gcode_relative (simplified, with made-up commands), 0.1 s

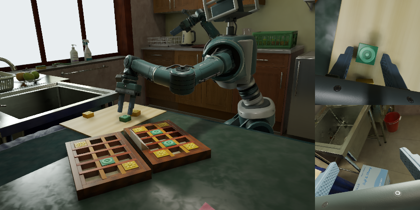R 401 -317 351, 84 16 -51, 12 -99 -11, 110. L 442 415 53, 12 30 -95, 93 -36 0, 50. Base. Camera -9 1340 391, 30 -91 -30, -95 -30 -4

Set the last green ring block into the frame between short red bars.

T2 G91 G1 X0.6 Y0.5 Z-4.7
